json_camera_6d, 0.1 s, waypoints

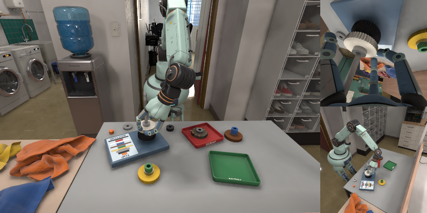R -59 87 646, -49 73 47, -21 43 -88, 67, tips 0 -93 142, 13 9 147, -13 9 146. Base. Camera 480, 0 -89 -46
{"arm": {"position": [-0.059, 0.087, 0.646], "rotation": [0.843, 0.534, 0.058, -0.209, 0.426, -0.880], "gripper": 0.067, "thumb": [0.000, -0.093, 0.142], "index": [0.013, 0.009, 0.147], "middle": [-0.013, 0.009, 0.146]}, "base": [0.000, 0.000, 0.000]}

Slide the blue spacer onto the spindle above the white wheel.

{"arm": {"position": [-0.059, 0.087, 0.646], "rotation": [0.843, 0.534, 0.058, -0.209, 0.426, -0.880], "gripper": 0.069, "thumb": [0.000, -0.098, 0.138], "index": [0.013, 0.006, 0.146], "middle": [-0.013, 0.008, 0.146]}, "base": [0.000, 0.000, 0.000]}
